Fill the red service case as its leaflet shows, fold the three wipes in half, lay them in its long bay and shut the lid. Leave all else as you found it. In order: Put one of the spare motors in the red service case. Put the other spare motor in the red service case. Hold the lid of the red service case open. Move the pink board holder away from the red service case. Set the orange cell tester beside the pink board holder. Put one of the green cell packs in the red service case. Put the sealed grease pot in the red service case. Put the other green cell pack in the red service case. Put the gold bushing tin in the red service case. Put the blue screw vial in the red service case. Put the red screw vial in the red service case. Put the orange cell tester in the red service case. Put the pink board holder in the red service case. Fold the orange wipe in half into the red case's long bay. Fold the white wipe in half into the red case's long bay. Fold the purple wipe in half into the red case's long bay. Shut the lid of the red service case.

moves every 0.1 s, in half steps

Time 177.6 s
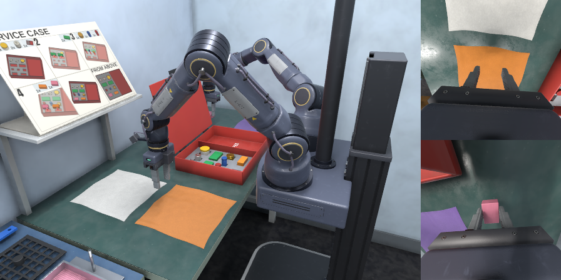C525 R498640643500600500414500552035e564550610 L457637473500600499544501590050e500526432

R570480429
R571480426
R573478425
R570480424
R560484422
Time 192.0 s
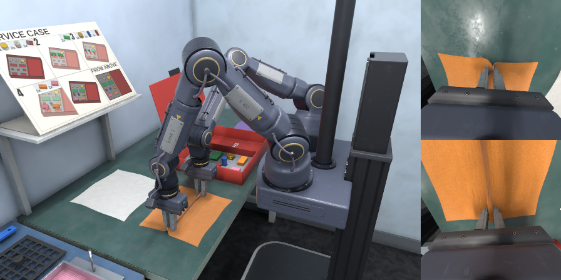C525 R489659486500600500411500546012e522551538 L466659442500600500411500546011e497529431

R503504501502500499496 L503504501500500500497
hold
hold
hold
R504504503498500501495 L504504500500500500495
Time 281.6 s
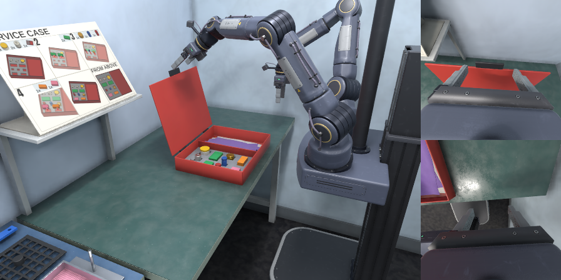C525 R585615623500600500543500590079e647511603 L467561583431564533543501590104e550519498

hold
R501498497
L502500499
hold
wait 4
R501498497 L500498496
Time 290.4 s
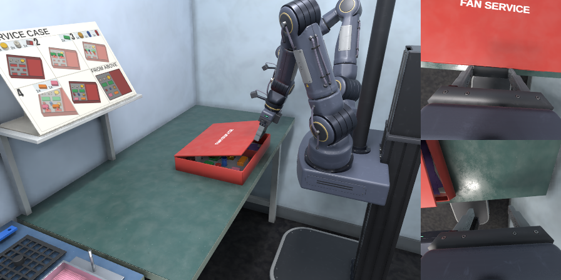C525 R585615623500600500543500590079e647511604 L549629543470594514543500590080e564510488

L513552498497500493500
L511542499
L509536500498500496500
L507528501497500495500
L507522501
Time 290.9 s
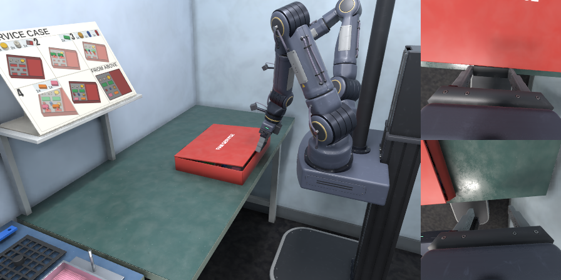C525 R585615623500600500543500590079e647511603 L550640542473596513543500590080e560514499

L505518502
L505514502
L505510502
hold
hold
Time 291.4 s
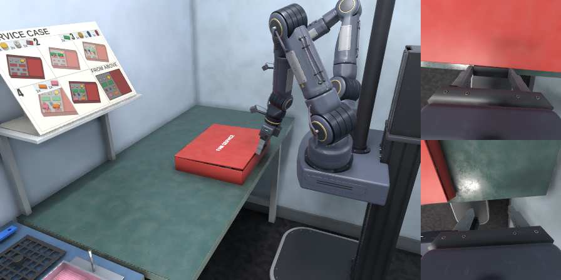C525 R585615623500600500543500590079e646511604 L551642542473596512543501590080e560515502

hold
L505508502500500496500
L505512502
L505516502501498493500
L505514502
L505512502
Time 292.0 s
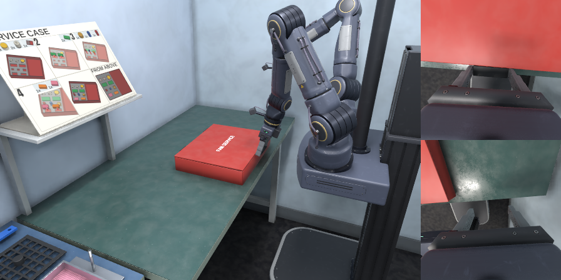C525 R585615623500600500543500590079e646512604 L551644542475596512543500590080e559516503

L505510502
L505510502
L503498501502500499500
L504498500501500497500
hold
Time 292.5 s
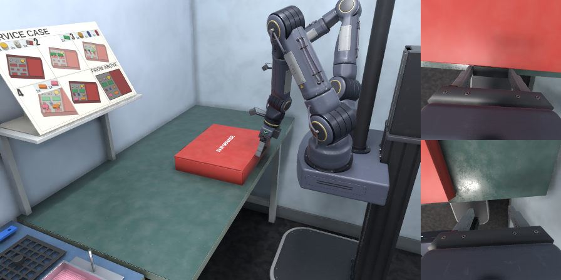C525 R585615623500600500543500590079e647512604 L551644542475596511543500590080e559517504

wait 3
L505498502
L505500502501500497500
L505502502
hold
L505504502
L505506502
L502500499500500500500
L503500501
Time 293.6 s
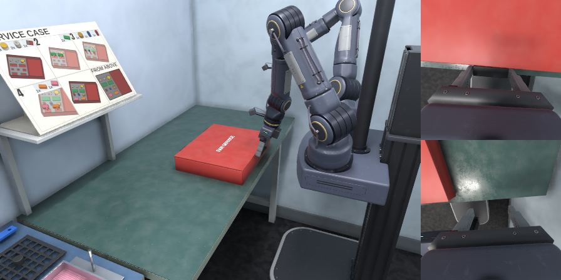C525 R585615623500600500543500590079e647511604 L551644542476596511543500590080e559517504

hold
hold
hold
hold
L502498499
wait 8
L502498499500500500520
hold
hold
hold
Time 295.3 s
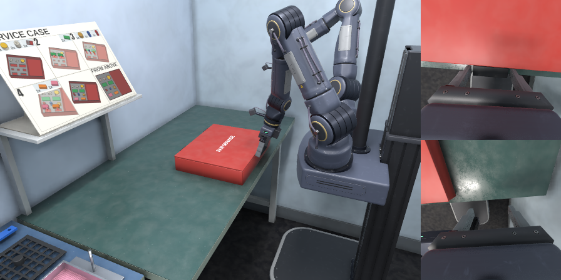C525 R585615623500600500543500590079e647511603 L551644542476596511543500590096e559516504

hold
hold
hold
hold
L502480499501500497500
L501460497
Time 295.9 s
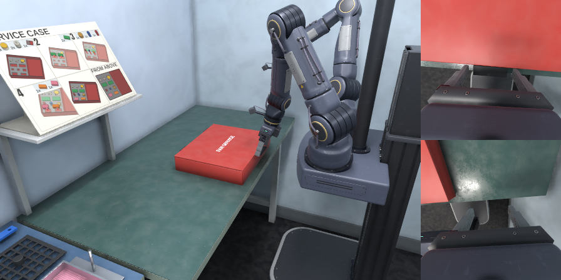C525 R585615623500600500543500590079e647511603 L551642542477597511543500590100e559516502

L496444487501500497500
L486438476498500496500
L476440463497500495500
L468446456497500493500
L464450448497500493500
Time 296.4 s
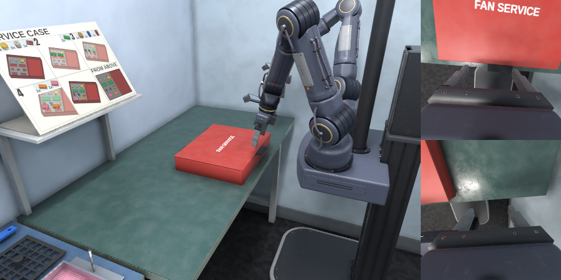C525 R585615623500600500543500590079e647511604 L545627534481598510543499590100e561511479

L464450448497500493500
L464450448496500491500
L464450448496500491500
L462450447496500491500
L464452448497502493500
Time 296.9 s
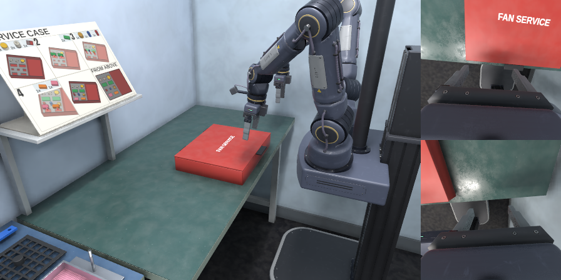C525 R585615623500600500543500590079e647512604 L535614520489599507542499591100e570510461

L466454452497502493500
L470458457497500495500
L477468467496500495500
L487480477
L494490487
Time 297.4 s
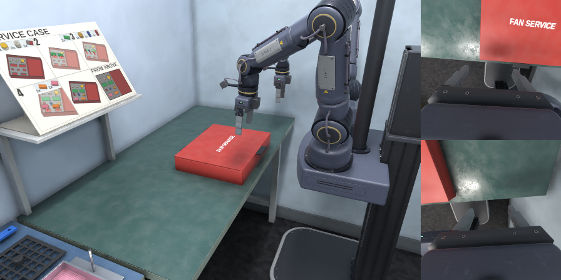C525 R585615623500600500543500590079e647512604 L529605512493600504543499590100e576509456

L500496496500500500500
hold
hold
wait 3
L501500502
hold
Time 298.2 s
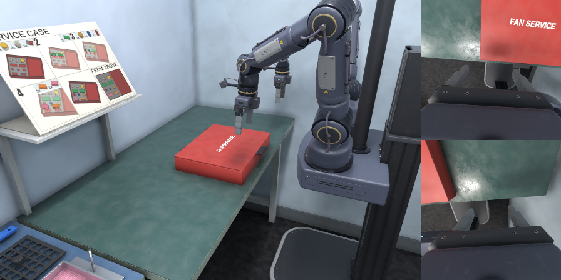C525 R585615623500600500543500590079e647512604 L529605512493600504543499590100e576509456

hold
hold
hold
hold
hold
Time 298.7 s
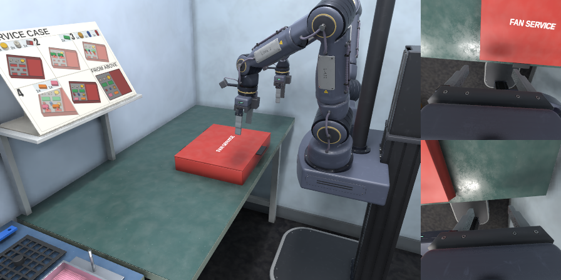C525 R585615623500600500543500590079e647512604 L529605512493600504543499590100e576509456

hold
hold
hold
hold
hold
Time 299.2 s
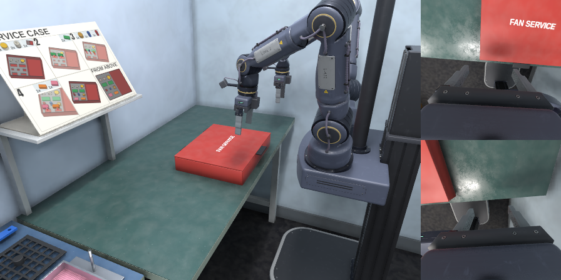C525 R585615623500600500543500590079e647512604 L529605512493600504543499590100e576509456

done
